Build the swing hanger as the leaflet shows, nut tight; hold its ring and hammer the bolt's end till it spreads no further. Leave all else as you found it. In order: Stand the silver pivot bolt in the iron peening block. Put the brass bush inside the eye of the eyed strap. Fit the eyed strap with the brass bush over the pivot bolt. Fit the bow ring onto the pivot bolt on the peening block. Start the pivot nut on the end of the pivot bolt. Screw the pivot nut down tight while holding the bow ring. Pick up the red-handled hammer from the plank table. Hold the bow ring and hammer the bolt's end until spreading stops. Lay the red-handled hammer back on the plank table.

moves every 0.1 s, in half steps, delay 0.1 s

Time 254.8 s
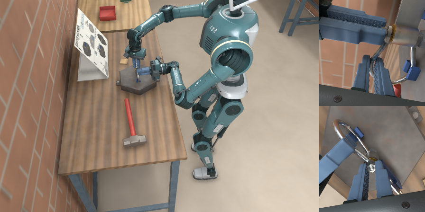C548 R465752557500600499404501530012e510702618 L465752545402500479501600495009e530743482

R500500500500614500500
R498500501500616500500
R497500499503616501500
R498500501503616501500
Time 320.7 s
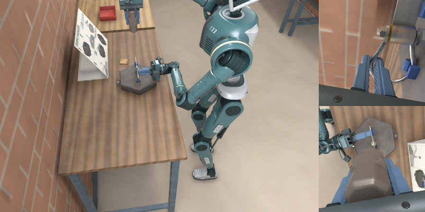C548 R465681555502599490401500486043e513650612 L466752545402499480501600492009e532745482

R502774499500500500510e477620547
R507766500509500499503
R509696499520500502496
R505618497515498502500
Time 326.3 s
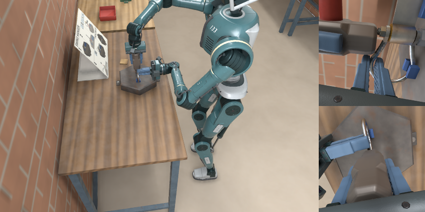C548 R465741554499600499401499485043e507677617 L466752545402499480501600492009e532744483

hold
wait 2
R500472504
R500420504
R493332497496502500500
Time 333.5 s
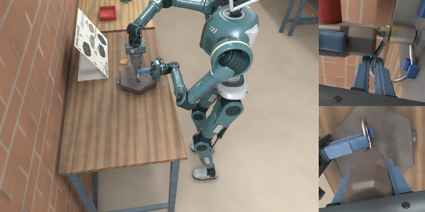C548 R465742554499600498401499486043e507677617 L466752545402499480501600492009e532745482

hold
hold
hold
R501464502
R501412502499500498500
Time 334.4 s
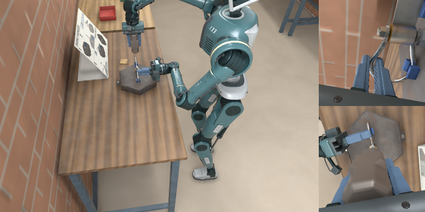C548 R465705555502600491401501486043e509665619 L465752545402499479501600491009e532745482

R501334497
R502410499
R501500502e502498503
R500582500e494536532
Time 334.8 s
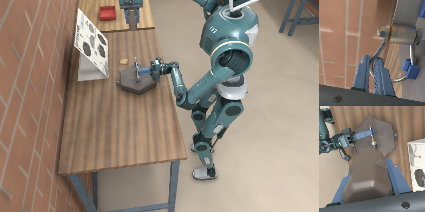C548 R465677555502599490401500486043e513649612 L466752545402499479501600492009e532745482

R500696500e482588551
R502782499502500499510e479624546
R507766500510500501503e479614511
R508678497518498503495e482572476
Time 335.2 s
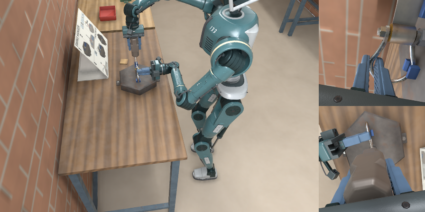C548 R465724555502600491401500486049e509667620 L465752545402499479501600491009e532745482

R507602496514498500491e490540476
R504548500506500499460e496520490
R501514506502500499490e498506497
R503504505501500497490e499502498
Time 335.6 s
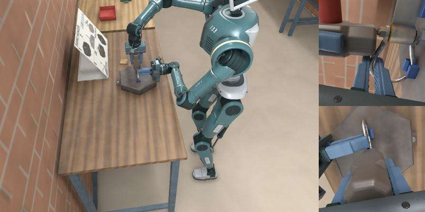C548 R465741554499600499401499486043e507677617 L466752545402499480501600492009e532744482

R502504503501500497490
hold
hold
R502462503
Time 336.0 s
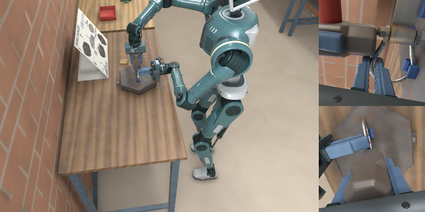C548 R465741554499600498401499485043e507677617 L466752545402499480501600491009e532745482

R500410504
R494326499490502499500
R496270498483502499500
R496252500487500501500
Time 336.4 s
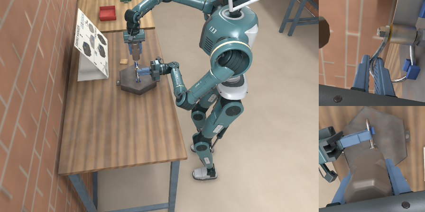C548 R465717554502600494401501486043e508669618 L465752545402499479501600492009e532745482

R498268501496500500500
R501332497
R502408496
R502502499e503498505
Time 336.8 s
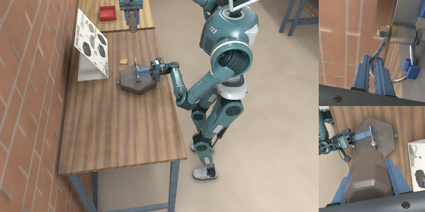C548 R465677554502599490401500486043e512650612 L466752545402499480501600492009e532745482

R501580502e492534533
R499694503e482588554
R502782499502500499510e476626545
R507772500512498500503e479616511
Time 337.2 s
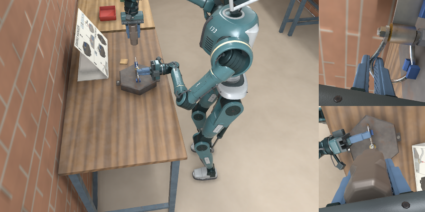C548 R465707555501599490401500486043e510659618 L466752545402499479501600491009e532744482

R507694500518498503494e484574477
R506608499514500500500e491540478
R503540501504500500460
R502516503502500499460
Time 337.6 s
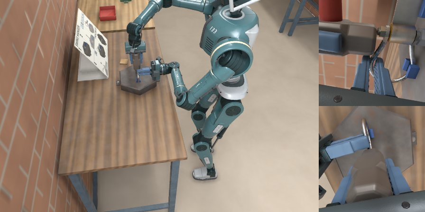C548 R465741554500600499401499486043e507676617 L466752545402499480501600492009e532745482

R503514505501500497490
R502514503501500497490
R500514504501500497490
hold
hold
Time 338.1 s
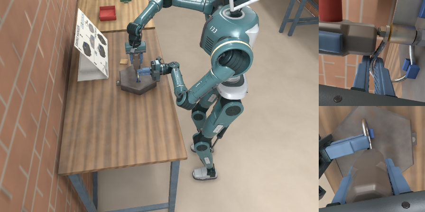C548 R465741554499600498401499486043e507676617 L466752545402499480501600491009e532745482

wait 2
R500472504
R500418504
R494330499494502499500
R497260495490502499500
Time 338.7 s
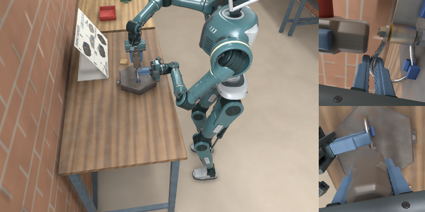C548 R465735555501600499401501486043e507674618 L465752545402499479501600492009e532745482

R498242497491500501500
R499262498
R502332499
R503410498
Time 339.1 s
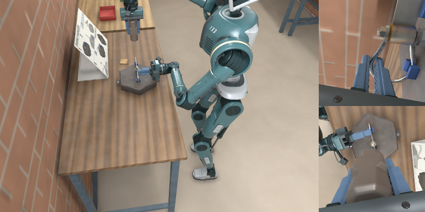C548 R465686554502600493401501486043e511653613 L465752545402499479501600491009e532745482

R500500500
R500578500e492532529
R501688502e482580551
R503772501503500501510e477618547
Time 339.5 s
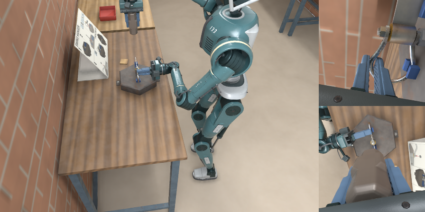C548 R465685554501600493401500486043e512652613 L466752545402499480501600492009e532744482

R506766501507500500503e478618518
R507698503512498500495e484586489
R506616501510498501500
R504548502504500500460
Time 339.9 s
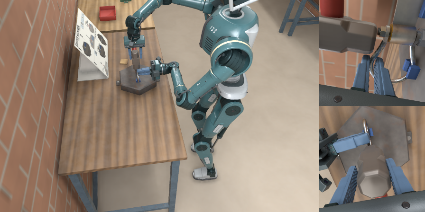C548 R465737554500600497401500486043e507675618 L466752545402499480501600491009e532744482

R502518503502500499460
R502516503501500497490
R502516503501500497490
R502516503501500497490
hold
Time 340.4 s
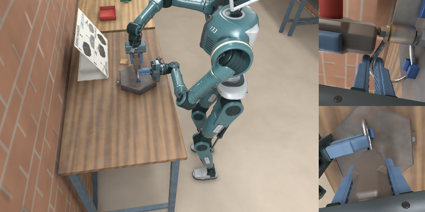C548 R465741554499600499401499486043e507676617 L466752545402499480501600491009e532745482

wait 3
R500474504
R499420503
R495332496
R497260492
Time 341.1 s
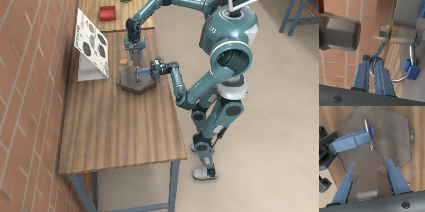C548 R465731555501600499401501486043e507674617 L465752545402499479501600492009e532745482

R497242492
R500264496
R502334499500502500500
R502412499e521452473
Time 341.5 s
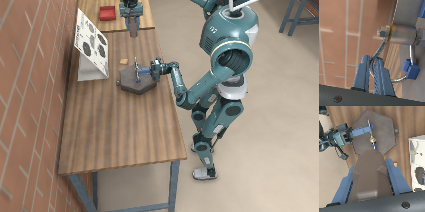C548 R465681554501600498401501485043e511652610 L465752545402499479501600491009e532745482

R500502500e510482501
R500580500e496520528
R501690502e478578551
R503774501501498502510e470612547
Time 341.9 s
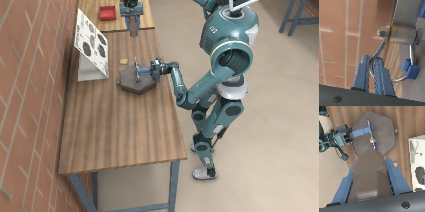C548 R465690553500600498401500486043e513649610 L466752545402499480501600492009e532745482

R507766503502498499503
R506688506502500499497
R506616506503500501492
R503546505503500501490
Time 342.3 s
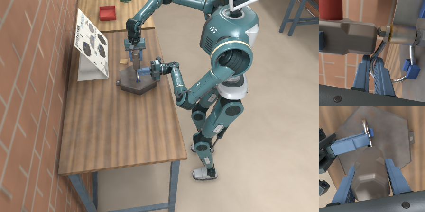C548 R465736554500600498401500486043e507671616 L466752545402499480501600491009e532744482

R503526505501500497460
R502508503501500497490
R502508503502500496490
R502508503502500496490
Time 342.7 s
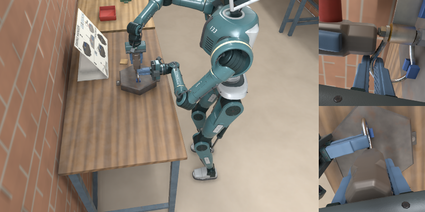C548 R465741554499600499401499486043e507673616 L466752545402499480501600491009e532745482

hold
hold
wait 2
R502466503502500499500
R499412503499500498500
